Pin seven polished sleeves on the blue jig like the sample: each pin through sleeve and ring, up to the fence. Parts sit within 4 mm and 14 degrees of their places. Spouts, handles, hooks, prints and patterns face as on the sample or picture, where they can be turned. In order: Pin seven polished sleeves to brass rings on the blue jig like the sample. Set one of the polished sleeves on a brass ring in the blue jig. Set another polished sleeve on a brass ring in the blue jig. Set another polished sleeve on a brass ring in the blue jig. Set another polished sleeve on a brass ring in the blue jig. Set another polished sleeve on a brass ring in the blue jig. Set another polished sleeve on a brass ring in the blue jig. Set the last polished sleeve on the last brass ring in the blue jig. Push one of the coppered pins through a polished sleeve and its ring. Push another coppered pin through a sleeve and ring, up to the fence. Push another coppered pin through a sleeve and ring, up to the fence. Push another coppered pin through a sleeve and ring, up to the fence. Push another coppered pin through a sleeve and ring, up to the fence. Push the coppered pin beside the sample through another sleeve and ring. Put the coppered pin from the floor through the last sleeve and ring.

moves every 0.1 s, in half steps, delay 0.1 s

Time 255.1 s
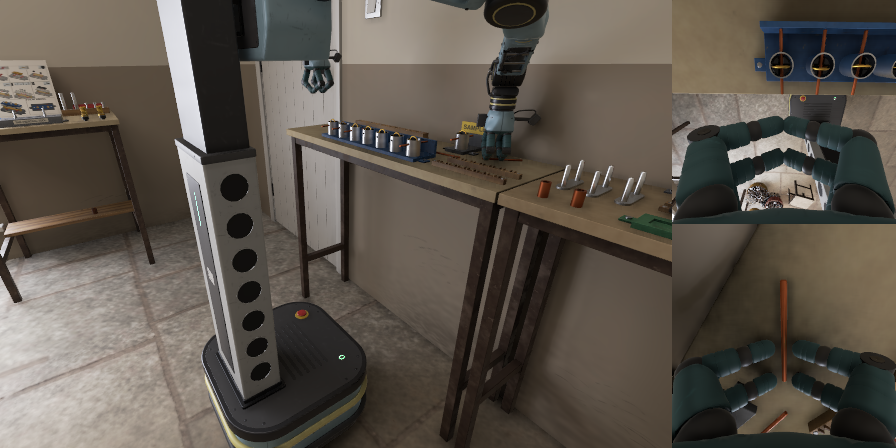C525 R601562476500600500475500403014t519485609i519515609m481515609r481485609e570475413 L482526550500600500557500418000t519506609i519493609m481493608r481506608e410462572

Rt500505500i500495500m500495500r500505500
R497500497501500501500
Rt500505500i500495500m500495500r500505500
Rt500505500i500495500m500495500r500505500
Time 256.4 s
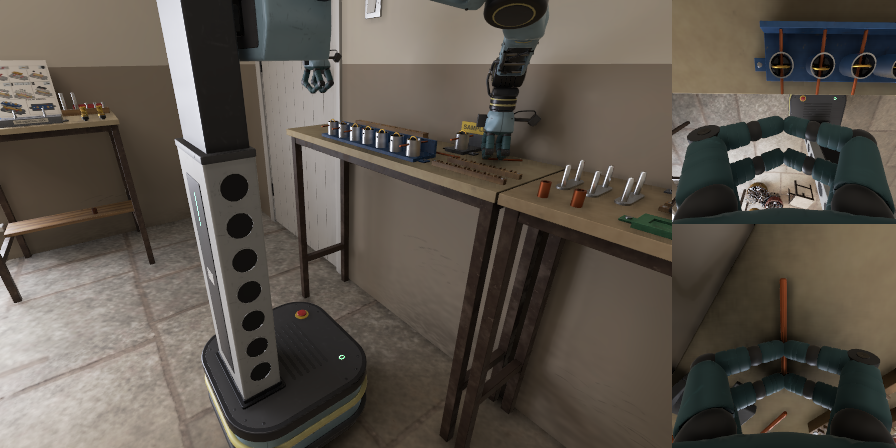C525 R600563476500600500475500403000t519494609i519506608m481506608r481494608e570475413 L482526550500600500557500418000t519506609i519493609m481493608r481506608e410462572

Rt500504497i500494496
R499500499m500494496r500506496
R499498499
R499496499t500505497i500493495m500493495r500507495
R499492499
R494488500500498500500t500506496i500491494m500492494r500508494
R477476500500494500500
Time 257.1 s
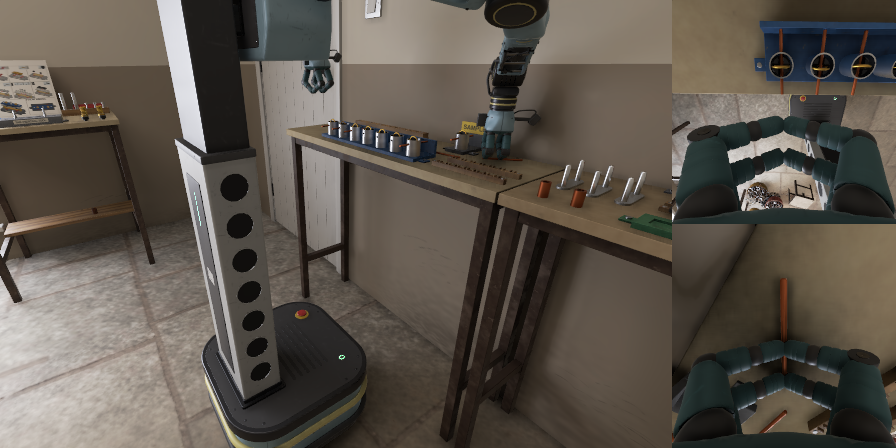C525 R600562476500600500475500403000t519494609i519506609m481506608r481494609e570475413 L483526550500600500557500418000t519506609i519493609m481493608r481506608e410462572

R453460501500486500500t500506495i500490492m500491493r500509493
R422438504500476500500
R392420505500466500500t500507494i500489491m500489492r500510492
R371416506500460500500r500511491
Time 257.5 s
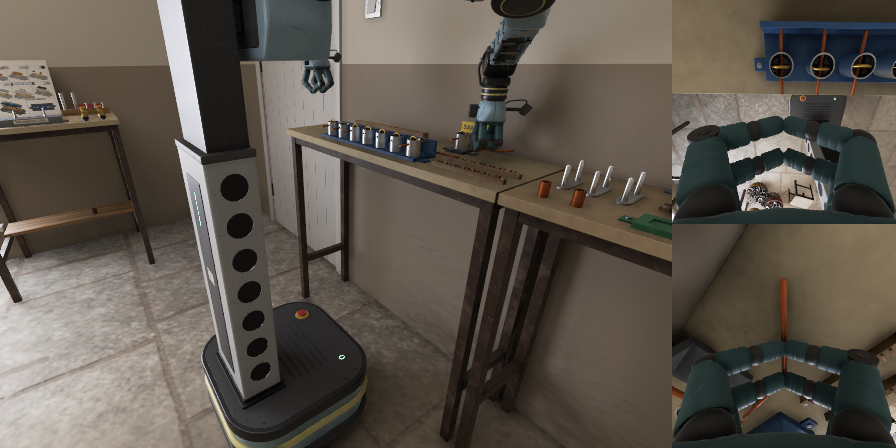C525 R592555476500600500484500401000t519494609i519506609m481506608r481494609e571471409 L483526550500600500557500418000t519506609i519493609m481493608r481506608e410462572

R360424506500458500500t500508493i500488490m500488491e502460476
R357442506499456501500m500488490r500512490
R357464506499456501500i500487489r500513489
R357482506497456503500
